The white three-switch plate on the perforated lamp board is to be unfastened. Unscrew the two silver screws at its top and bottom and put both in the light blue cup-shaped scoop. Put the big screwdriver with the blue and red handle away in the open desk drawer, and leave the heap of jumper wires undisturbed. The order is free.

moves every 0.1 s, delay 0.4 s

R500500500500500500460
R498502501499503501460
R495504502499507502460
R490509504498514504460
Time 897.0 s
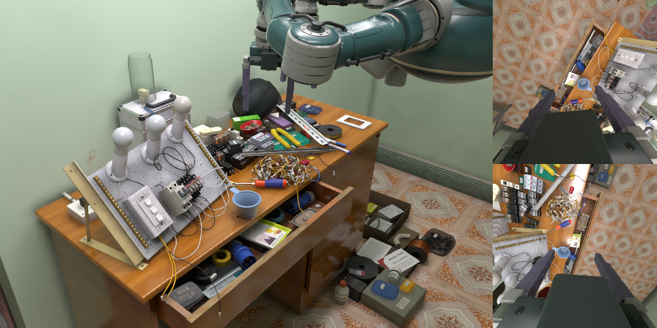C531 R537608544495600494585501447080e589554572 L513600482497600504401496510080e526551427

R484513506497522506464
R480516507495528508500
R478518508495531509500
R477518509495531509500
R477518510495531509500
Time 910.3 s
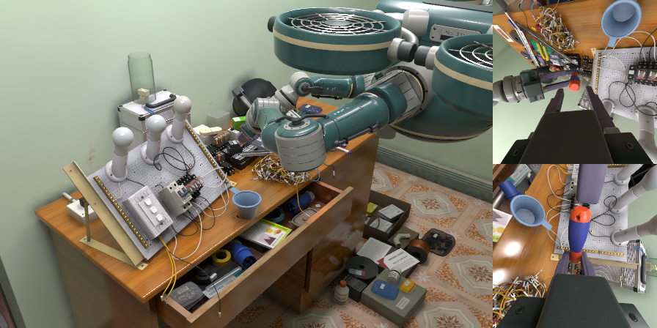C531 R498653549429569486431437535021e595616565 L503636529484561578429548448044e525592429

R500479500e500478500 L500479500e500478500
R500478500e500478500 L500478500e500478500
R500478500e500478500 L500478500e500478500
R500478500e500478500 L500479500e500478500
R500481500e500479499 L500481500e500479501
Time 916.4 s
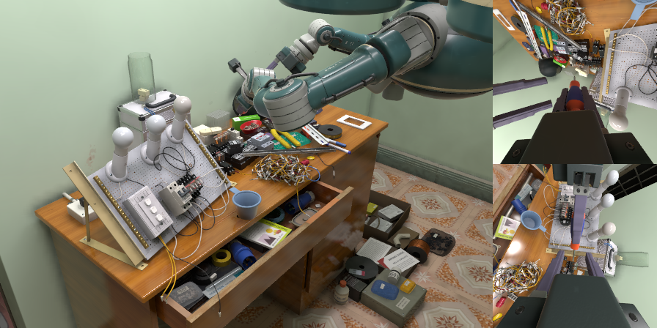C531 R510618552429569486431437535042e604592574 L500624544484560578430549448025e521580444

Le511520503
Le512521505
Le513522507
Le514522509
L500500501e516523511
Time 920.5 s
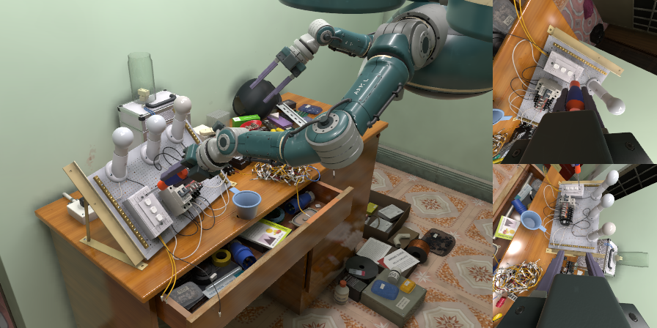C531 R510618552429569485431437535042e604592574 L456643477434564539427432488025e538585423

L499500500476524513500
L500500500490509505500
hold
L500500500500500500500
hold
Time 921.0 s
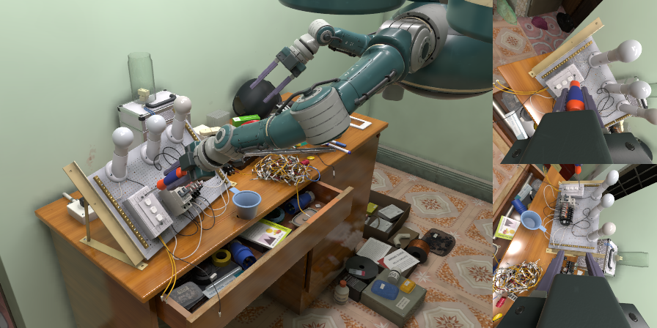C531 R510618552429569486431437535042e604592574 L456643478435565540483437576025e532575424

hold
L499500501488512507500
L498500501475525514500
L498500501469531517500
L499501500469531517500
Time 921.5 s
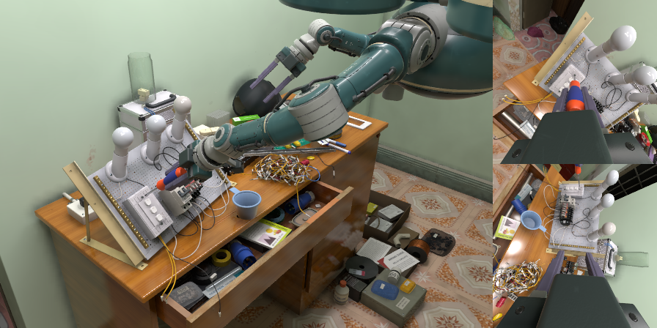C531 R510618552429569486431437535042e604592574 L455643478436566539493443582025e531574424

L500501500469531517500
L499501501468531518500
L499501501469531518500
L500502502471529516500
L500501500481519511500
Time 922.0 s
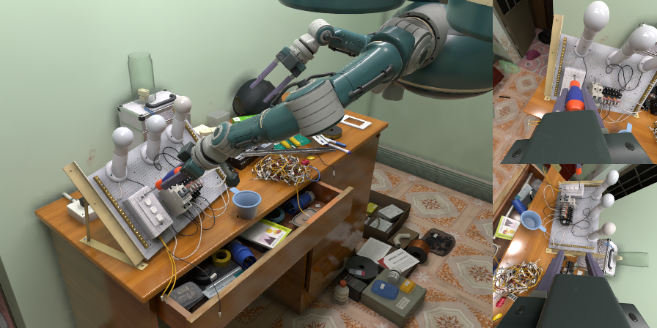C531 R510618552429569486431437535042e604592574 L455643478436567539536481591025e529573426

hold
L500500500
L499499501500500500500
hold
hold
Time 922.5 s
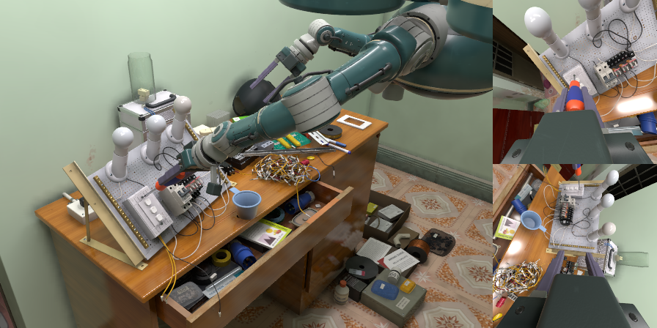C531 R510618552429569486431437535042e604592574 L455644478436567537572536559025e528572427

hold
L500501499
hold
L499502500
L498502501
L498502501
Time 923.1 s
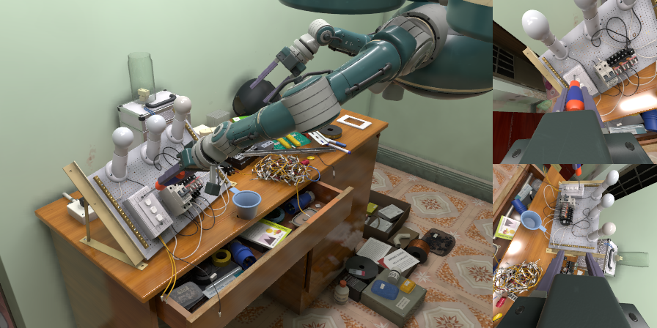C531 R510618552429569486431437535042e604592574 L455644479436567537573538558025e528572427

L498502501
L498502501
L498501501
hold
hold
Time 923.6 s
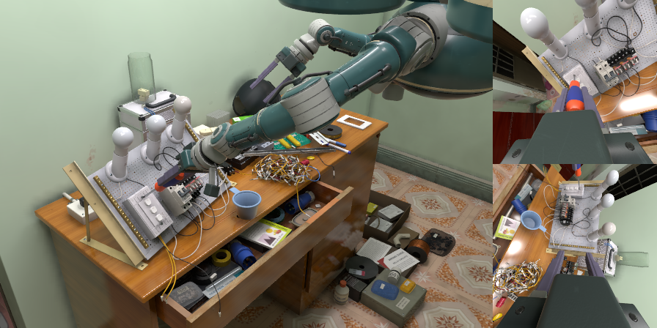C531 R510618552429569486431437535042e604592574 L454645479436567537573537558025e528573427

L500499500
L501498500
hold
hold
L499501500
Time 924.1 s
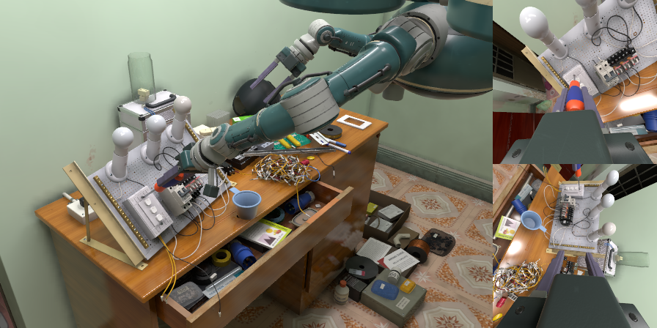C531 R510618552429569485431437535042e604592574 L454645479436567537573537558025e528573428

L498502501
L498502501
hold
hold
L500499500
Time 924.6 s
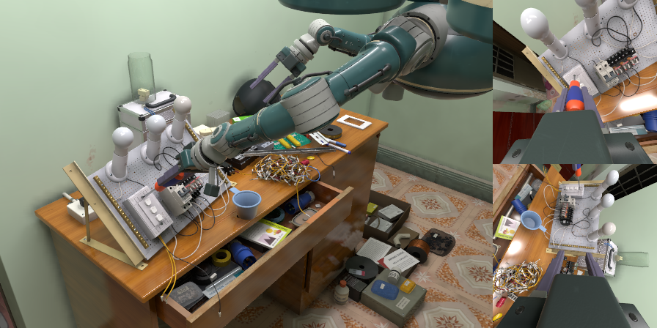C531 R510618552429569486431437535042e604592574 L454645479436567537573537558025e528573428

L501498499
hold
L500500500
L498501501
L498502502
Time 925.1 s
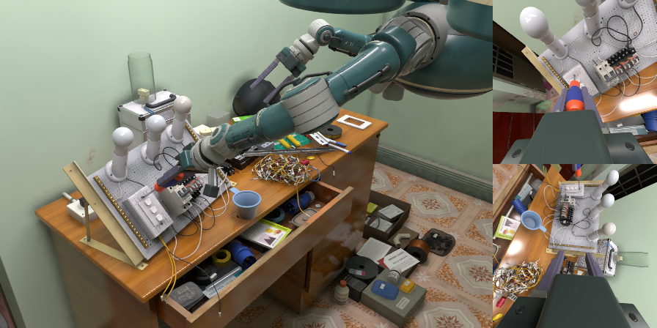C531 R510618552429569486431437535042e604592574 L454645479436567537573537558025e528573428

L498501501
hold
hold
L500499500
L502497500
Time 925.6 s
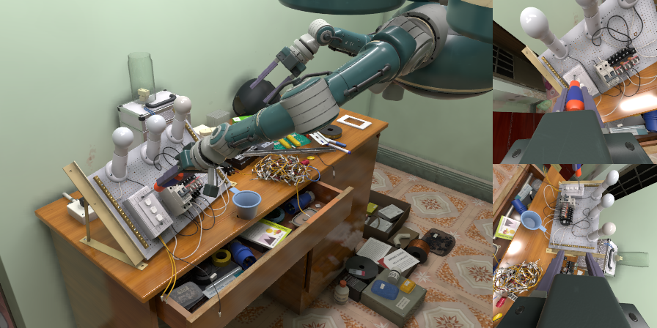C531 R510618552429569486431437535042e604592574 L454645479436567537573537558025e528573428

hold
hold
L500501499
hold
hold
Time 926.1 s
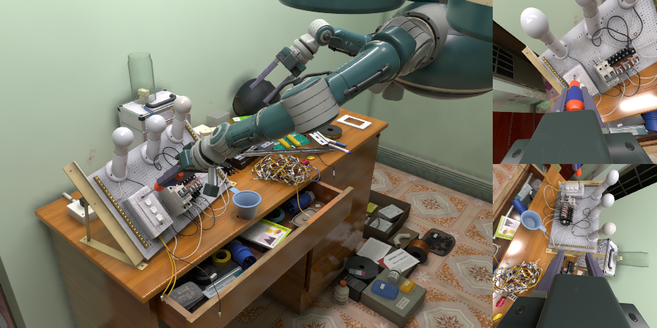C531 R510618552429569486431437535042e604592574 L454644479436567537573537558025e528573427

hold
L499499501
L499499502
hold
hold
hold
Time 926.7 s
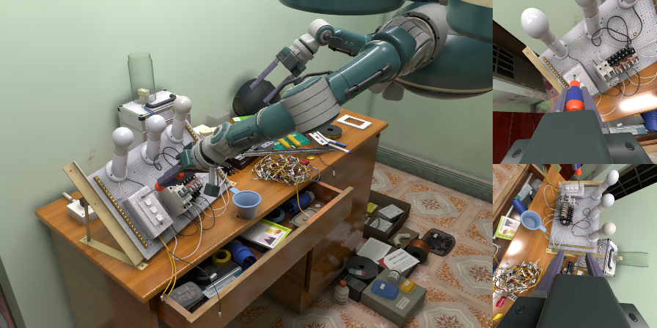C531 R510618552429569486431437535042e604592574 L454644478436567537573537558025e528573427

L499500500
L498501500
L497502501
L497502501
hold
L499501501
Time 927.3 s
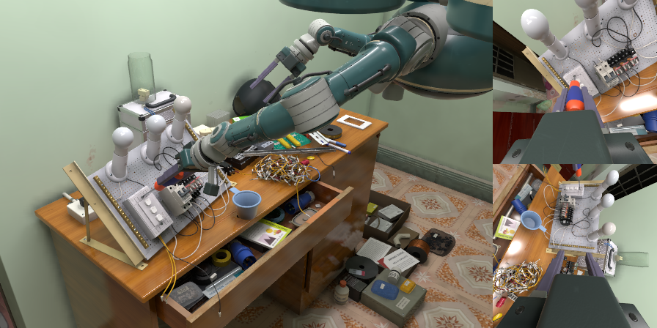C531 R510618552429569486431437535042e604592574 L454644479436567537573537558025e528573428

hold
hold
L499501501516484491500
L499501501532468482500
L499501501541459477500
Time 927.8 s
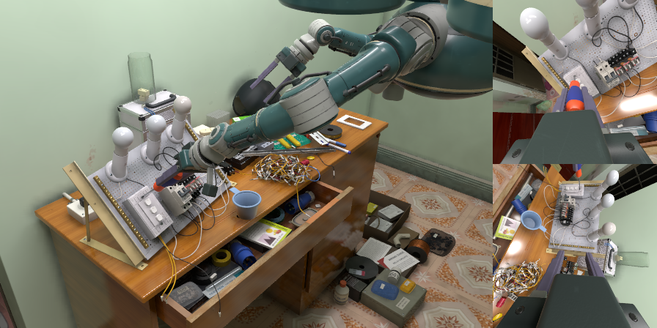C531 R510618552429569485431437535042e604592574 L453645479436567537573537558025e528573428

L499501501541458477500
L499501501542458477500
L499501501541459477500
L498501500541459477500
L499501501541459477500
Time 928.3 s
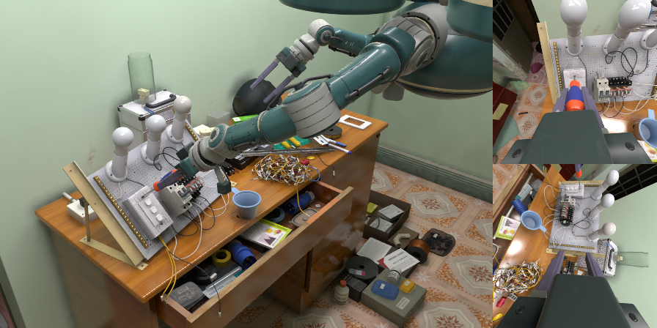C531 R510618552429569485431437535042e604592574 L453645479436567538543490590025e529575428

L499501500541459478500
L499501500542458477500
L499501500541459477500
L499501501541458477500
L499502501541458477500
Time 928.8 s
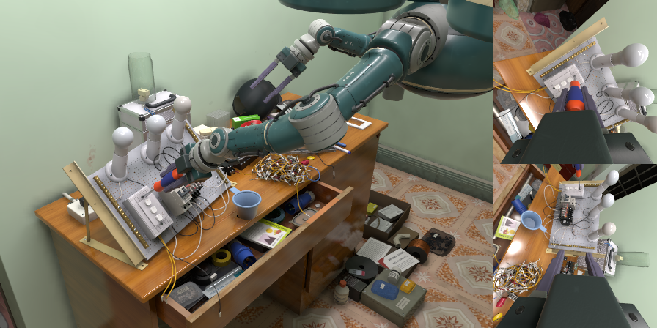C531 R510618552429569485431437535042e604592574 L453645479435565539463428559025e532580427

L499502500542458477500
L499502500542459477500
L500502501541459477500
L500502501540459477500
L500502502540459477500
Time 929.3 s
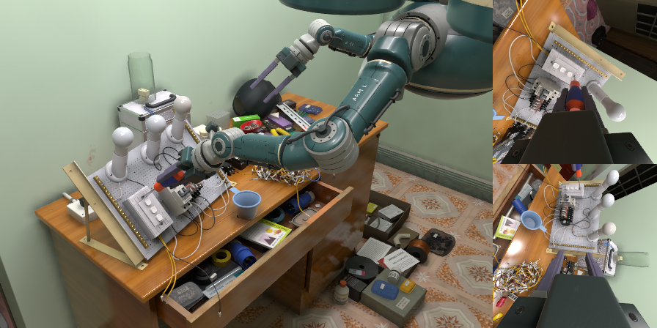C531 R510618552429569486431437535042e604592574 L453645479434564538425446462025e539592428

L500502502541459477500
L500501502541459477500
L499501502541459477500
L499501502541459477500
L499501502542459477500
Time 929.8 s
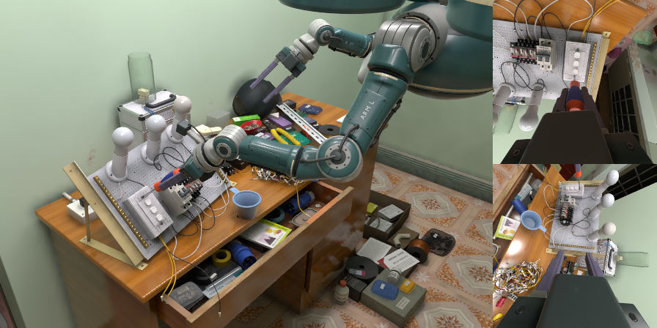C531 R510618552429569486431437535042e604592574 L454645479433565536471522407025e546605438

L499501502541459477500
L498500502541460477500
L498500502542459477500e494499523
L498500501541460477500e495498510
L498500501542460477500e496498502
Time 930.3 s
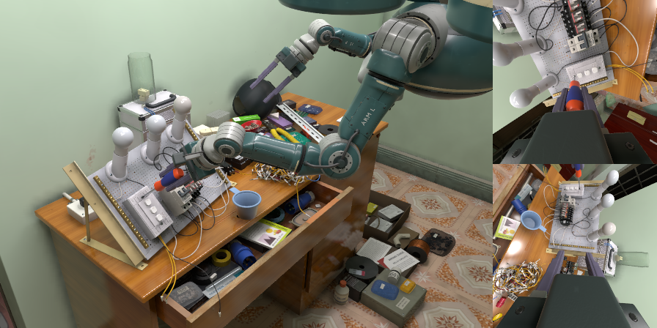C531 R510618552429569486431437535042e604592574 L454645479434566535550574455025e548612454

L498500501542459477500e497498498
L498500501541459477500e497499504
L498500501541459477500
L498500500538462479500
L498501501525475487500
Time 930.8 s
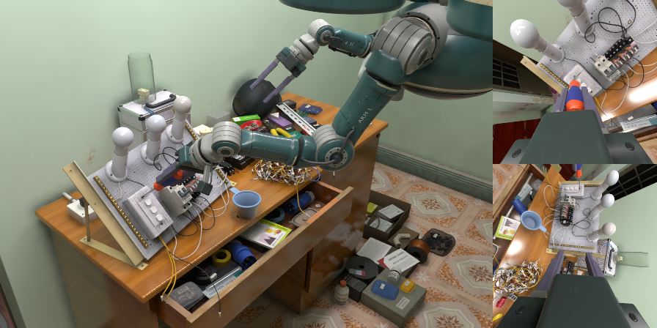C531 R510618552429569485431437535042e604592574 L453645479436567537574542552025e546612463

hold
hold
L498500501
hold
L500499500
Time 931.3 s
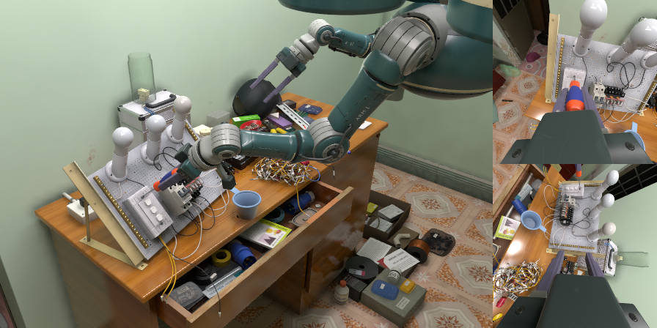C531 R510618552429569486431437535042e604592574 L453645479436567539533478592025e545611469

L503497499
L504497498491509505500
L503498498476524514500
L500498499464536521500
L500499499460540523500
L500500500459541523500
L500500500459541523500
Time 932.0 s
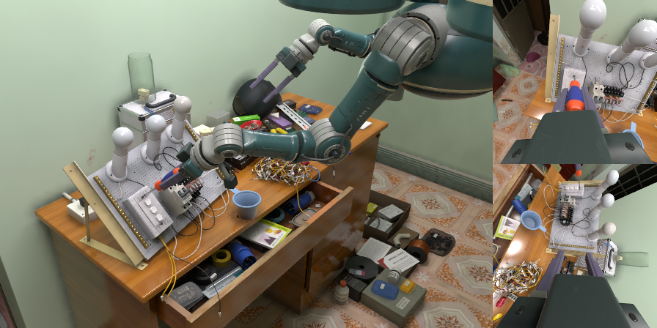C531 R510618552429569486431437535042e604592574 L454644479436567539537482591025e546612468

L500499500460540522500
L500499500460540522500
L500499500460541523500
L500500501459542523500
L500500500460541523500
